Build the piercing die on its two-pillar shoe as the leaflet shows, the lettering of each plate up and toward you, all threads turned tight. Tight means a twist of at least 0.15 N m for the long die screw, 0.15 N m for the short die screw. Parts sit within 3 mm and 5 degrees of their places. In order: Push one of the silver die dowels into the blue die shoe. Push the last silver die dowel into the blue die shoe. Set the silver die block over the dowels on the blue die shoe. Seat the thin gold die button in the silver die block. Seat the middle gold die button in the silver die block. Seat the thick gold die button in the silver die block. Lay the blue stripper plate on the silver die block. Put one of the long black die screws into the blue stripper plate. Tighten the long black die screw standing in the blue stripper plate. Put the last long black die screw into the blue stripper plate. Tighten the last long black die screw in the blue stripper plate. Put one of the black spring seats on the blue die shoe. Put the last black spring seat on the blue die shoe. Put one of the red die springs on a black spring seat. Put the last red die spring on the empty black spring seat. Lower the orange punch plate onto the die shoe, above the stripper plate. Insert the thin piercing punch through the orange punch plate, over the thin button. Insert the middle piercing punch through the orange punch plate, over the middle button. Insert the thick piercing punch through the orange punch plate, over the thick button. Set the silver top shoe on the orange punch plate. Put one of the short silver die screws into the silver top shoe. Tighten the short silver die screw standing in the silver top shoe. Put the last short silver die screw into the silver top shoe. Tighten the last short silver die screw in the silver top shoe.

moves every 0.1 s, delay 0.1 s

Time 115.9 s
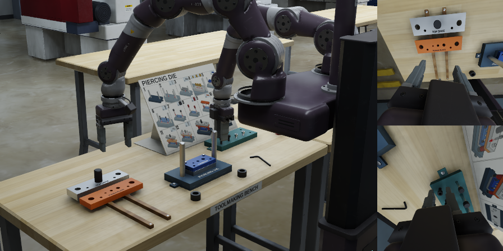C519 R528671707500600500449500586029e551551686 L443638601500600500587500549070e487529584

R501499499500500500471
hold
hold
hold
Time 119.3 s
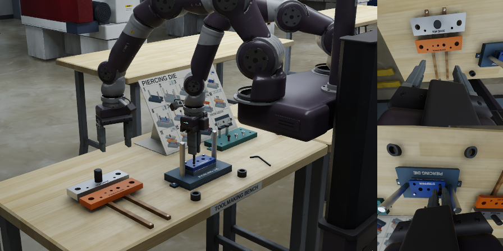C519 R501656635500600500448500415012e532536634 L443638601500600500587500549070e487529585

hold
hold
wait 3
R502499501
hold
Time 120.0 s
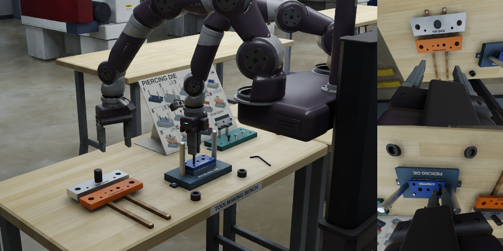C519 R501656635500600500447500415012e532536634 L443638601500600500587500549070e487529585

hold
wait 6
R502501500
R503502500
R503503500
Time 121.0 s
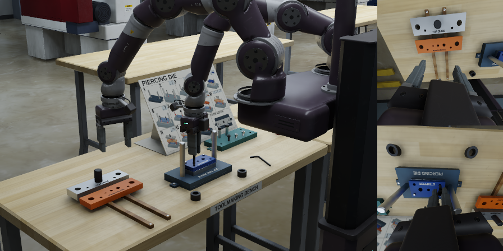C519 R501656635500600500447500415012e532537634 L443638601500600500587500549070e487529585

R502503500
R501502500
R501503500
R502503500
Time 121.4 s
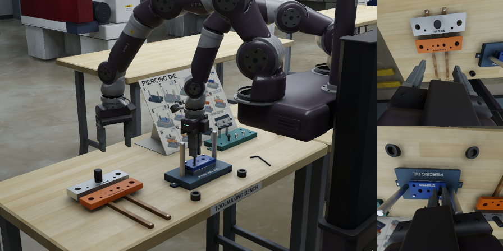C519 R501658635500600500447500415012e532538634 L443638601500600500587500549070e487529585

R502502500
R501501500
R501500500
hold
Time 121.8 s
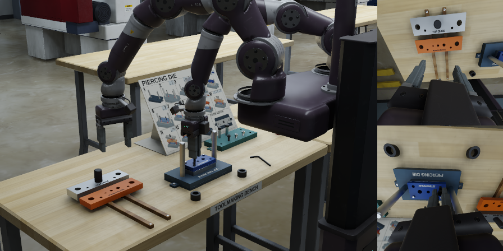C519 R501659635500600500447500415012e531539634 L443638601500600500587500549070e487529585

hold
R502504500
R502509500
R501512500
R501511500
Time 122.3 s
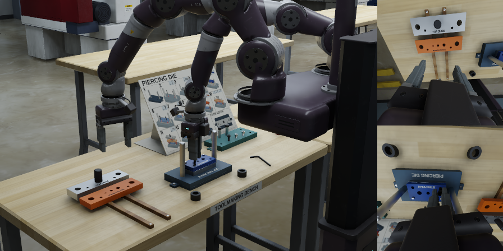C519 R501661635500600500447500415012e531541634 L443638601500600500587500549070e487529585

R502509500
R501506500
hold
hold
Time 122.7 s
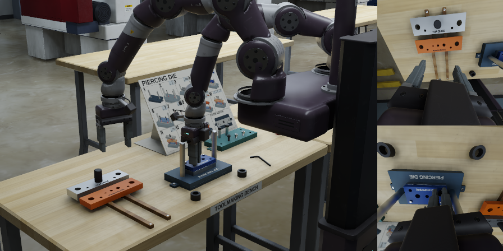C519 R501665635500600501447500415011e530544634 L443638601500600500587500549070e487529585

hold
R501503500500524500500
R501503500500549500500
R501503500500559500500
